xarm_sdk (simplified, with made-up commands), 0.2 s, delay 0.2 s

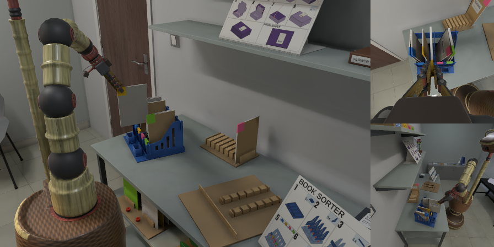R 371 497 348, 53 -3 -85, -6 -100 0, 6. Base. Camera -27 -1064 917, 40 81 -44, 90 -44 -1
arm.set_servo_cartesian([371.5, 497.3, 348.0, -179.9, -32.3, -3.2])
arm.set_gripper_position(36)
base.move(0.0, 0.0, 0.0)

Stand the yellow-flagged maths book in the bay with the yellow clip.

arm.set_servo_cartesian([370.7, 496.4, 327.3, -179.7, -32.2, -3.2])
arm.set_gripper_position(0)
base.move(0.0, -0.1, 0.0)
